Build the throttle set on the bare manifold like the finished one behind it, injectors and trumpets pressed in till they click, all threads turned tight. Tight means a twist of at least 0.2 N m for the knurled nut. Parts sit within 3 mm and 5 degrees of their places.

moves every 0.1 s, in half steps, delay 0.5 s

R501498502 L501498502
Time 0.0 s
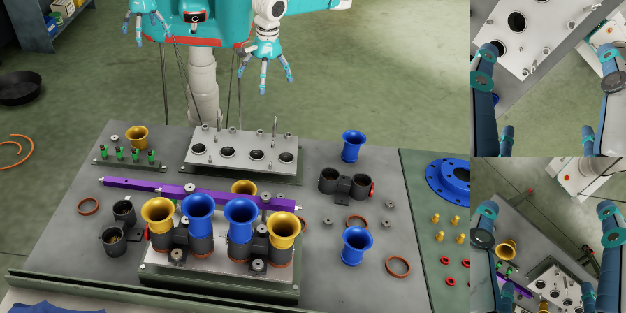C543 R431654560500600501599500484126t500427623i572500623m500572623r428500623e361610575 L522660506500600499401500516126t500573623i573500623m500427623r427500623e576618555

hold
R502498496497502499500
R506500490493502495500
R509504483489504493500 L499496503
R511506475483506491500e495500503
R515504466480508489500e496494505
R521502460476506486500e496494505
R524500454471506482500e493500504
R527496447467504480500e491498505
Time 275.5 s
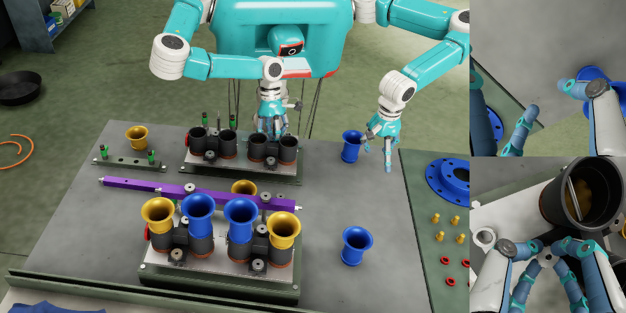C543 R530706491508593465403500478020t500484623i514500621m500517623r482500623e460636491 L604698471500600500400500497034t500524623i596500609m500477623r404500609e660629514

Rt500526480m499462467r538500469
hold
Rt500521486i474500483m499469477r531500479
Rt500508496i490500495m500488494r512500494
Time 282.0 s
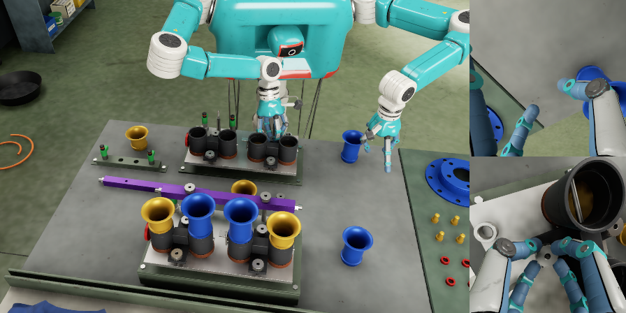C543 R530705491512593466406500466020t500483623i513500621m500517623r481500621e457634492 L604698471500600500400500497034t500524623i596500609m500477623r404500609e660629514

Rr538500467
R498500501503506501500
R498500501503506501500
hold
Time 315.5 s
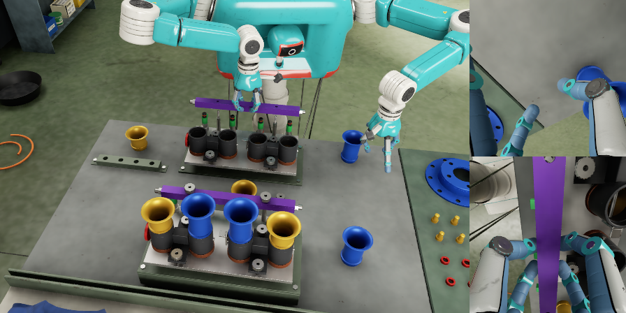C543 R510687507500600500419500441027t500481622i521500622m500521622r479500622e441615499 L604698471500600500400500497034t500524623i596500609m500477623r404500609e660629514

R501508502
R499508503
R499506503
R501506502
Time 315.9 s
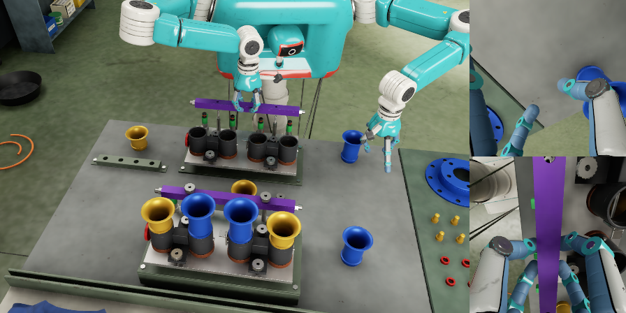C543 R510688507500600499420499440027t500481622i521500622m500521622r479500622e442616498 L604698471500600500400500497034t500524623i596500609m500477623r404500609e660629514

R501508502
R499508503
R498506501
R500506500
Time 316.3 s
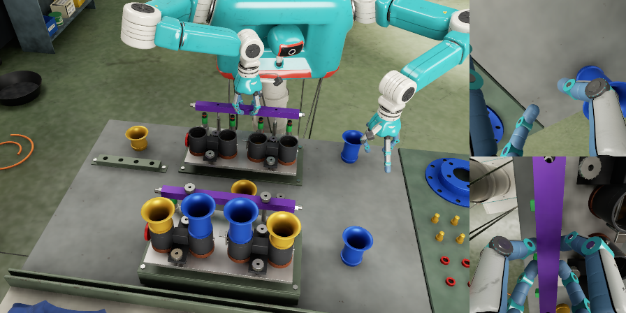C543 R510691507500600499420499440027t500481622i521500622m500521622r479500622e442617498 L604698471500600500400500497034t500524623i596500609m500477623r404500609e660629514

R501508502
R501508502
R501508502
R499506503
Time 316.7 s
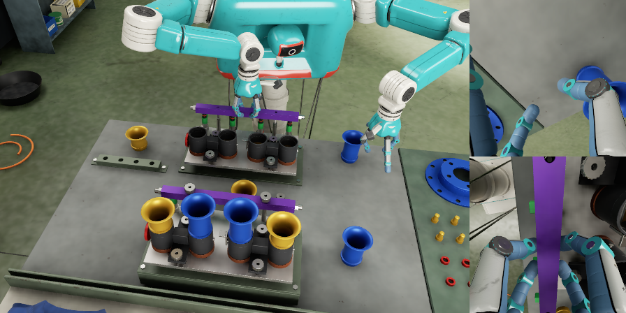C543 R510693507500600499420499440027t500481622i521500622m500521622r479500622e442619497 L604698471500600500400500497034t500524623i596500609m500477623r404500609e660629514

R498506501
R498508501
R501504502
R501496502
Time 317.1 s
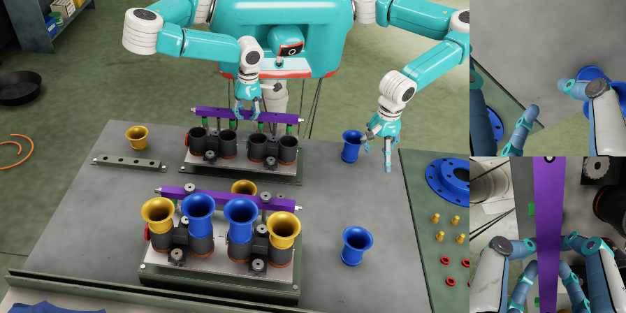C543 R510696507499600499420499440027t500481622i521500622m500521622r479500622e443621497 L604698471500600500400500497034t500524623i596500609m500477623r404500609e660629514

Rt500531477i457500459m500457458
hold
hold
hold
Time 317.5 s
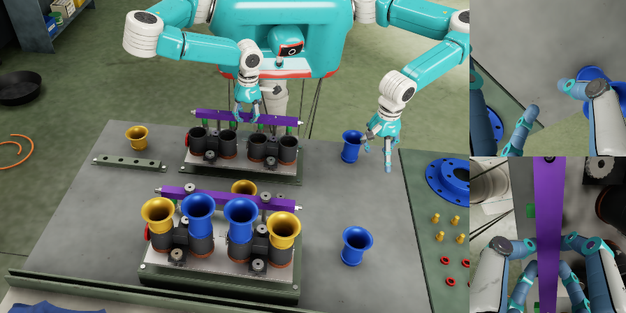C543 R510698507499600499420499440027t500481622i521500622m500521622r479500622e443622496 L604698471500600500400500497034t500524623i596500609m500477623r404500609e660629514

hold
Rt500530479i458500462m500458461r543500462
R500498500t500516492i475500486m500475485r525500486
Rt500499500i500500501m500500501r500500501
Rt500499500i502500500m500502500r498500500
Rt500498500i503500500m500503500r497500500
Rt500498499i503500499m500503499r497500499
R499498503t500493500i507500500m500507500r493500500
Rt500492500i508500500m500508500r492500500
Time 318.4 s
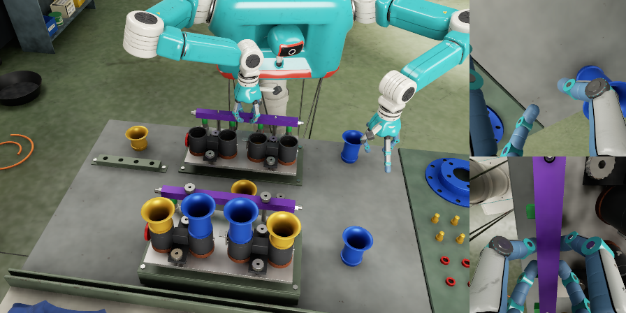C543 R510698507499600499420499440028t500480622i521500622m500521622r479500623e443622496 L604698471500600500400500497034t500524623i596500609m500477623r404500609e660629514

Ri505500501m500506501r494500501
Rm500502500r498500500
Rt500499501
R501486502t500500501
R500470500t500499501i499500500
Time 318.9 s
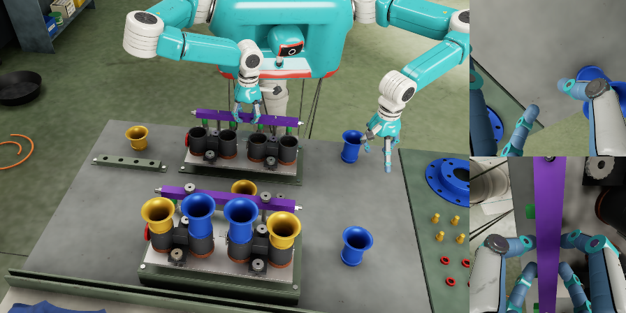C543 R510698507500600499420499440040t500473622i527500623m500527623r473500623e443622496 L604698471500600500400500497034t500524623i596500609m500477623r404500609e660629514

R494456494t500505500i495500500m500496500r505500500
R488452484i495500500
R478460462t500506500i495500500m500496500
R464480442t500504500i496500500m500496500r504500500
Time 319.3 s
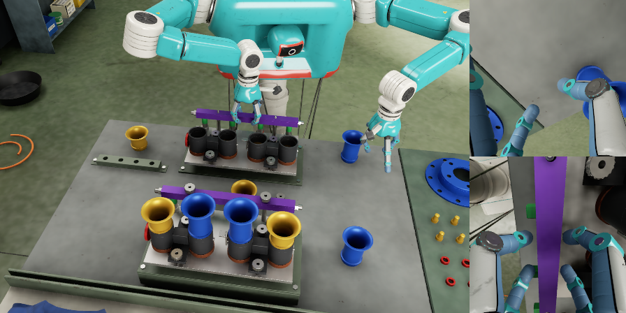C543 R510697507500600499420499440048t500469623i531500623m500530623r469500623e443622497 L604698471500600500400500497034t500524623i596500609m500477623r404500609e660629514

R454494425t500509497i486500495m500487496r513500496
R451500415t500501500i498500500m500498500r502500500
R448500410
R447502408m500504502e479504512
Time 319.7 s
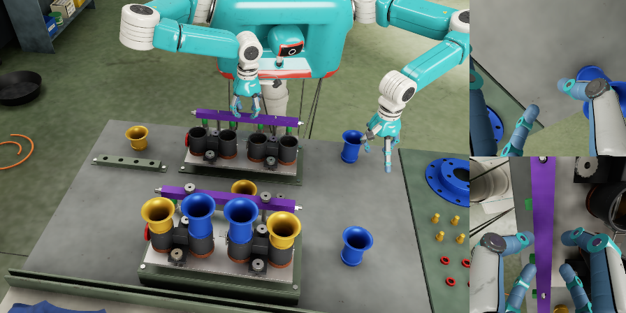C543 R509689504500600499420499440041t500473623i527500623m500527623r473500623e438616499 L604698471500600500400500497034t500524623i596500609m500477623r404500609e660629514

R445510409
R449520412498502501500
R452536417
R455550422
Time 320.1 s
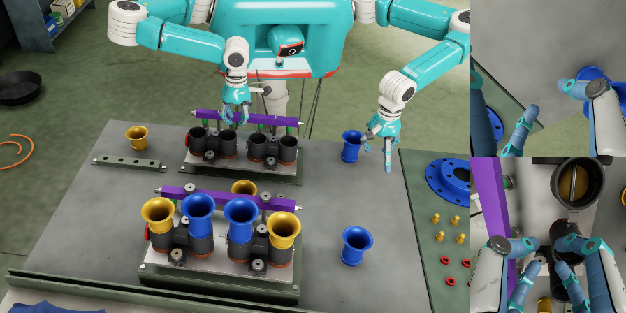C543 R499688487500600500420500440029t500478622i520500622m500521622r480500622e430618504 L604698471500600500400500497034t500524623i596500609m500477623r404500609e660629514

R457560426499500498500
R459562429
R459560434
R462558439
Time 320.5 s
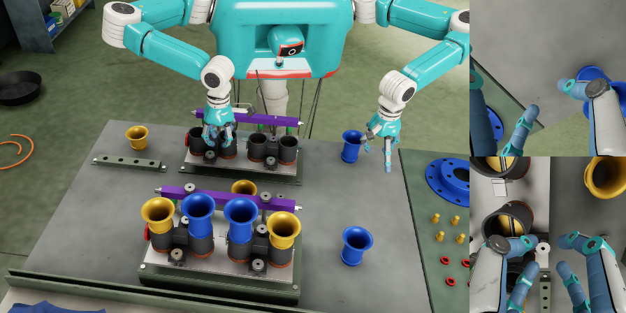C543 R487692467499600500420499441034t500476623i523500623m500524623r477500623e428622504 L604698471500600500400500497034t500524623i596500609m500477623r404500609e660629514

R470550448
R478536462
R488520479
R496504493
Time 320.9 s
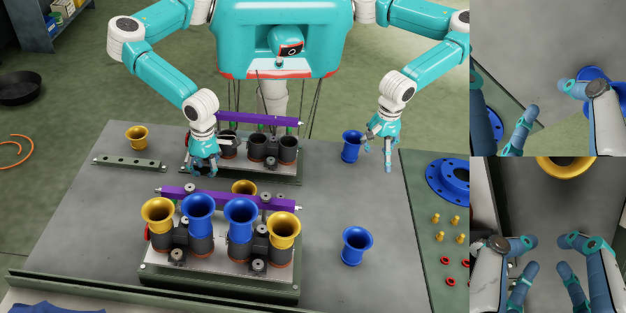C543 R478705450500600500420500441034t500476623i523500623m500524623r477500623e431632501 L604698471500600500400500497034t500524623i596500609m500477623r404500609e660629514

hold
hold
R499506503
R499516503501500502500
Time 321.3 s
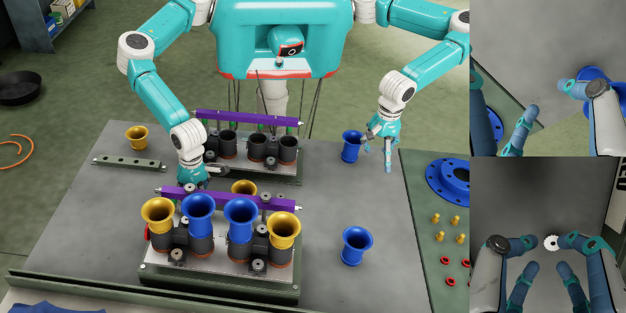C543 R472716440500600500420500440034t500476623i523500623m500524623r477500623e436639498 L604698471500600500400500497034t500524623i596500609m500477623r404500609e660629514

R499524503
R500524500
R501520502
R499512503
R499506503
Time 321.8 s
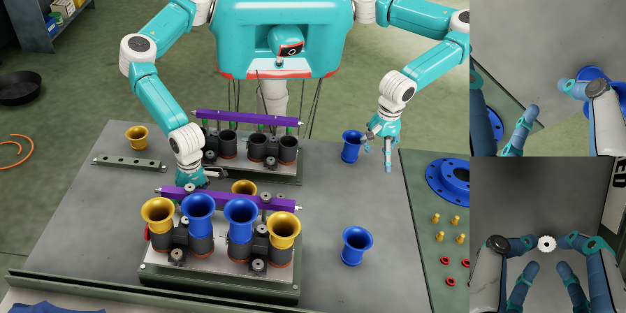C543 R471717439500600499420500440034t500476623i523500623m500524623r477500623e437640498 L604698471500600500400500497034t500524623i596500609m500477623r404500609e660629514

hold
hold
Rt500504500i496500500m500496500r503500500
Rt500505500i495500500m500495500r504500500
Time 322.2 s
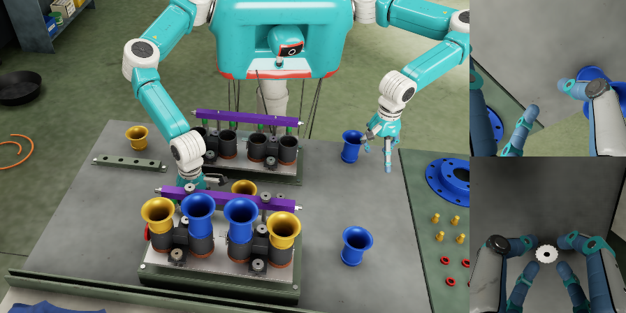C543 R471723439499600500420500440034t500476623i523500623m500524623r477500623e438643498 L604698471500600500400500497034t500524623i596500609m500477623r404500609e660629514

Rt500505500i495500500m500495500r504500500
Rt500505500i495500500m500495500r505500500
Rt500505500i495500500m500495500r504500500
Rt500501500i499500500m500499500
Rt500514493i480500489m500480489r519500490
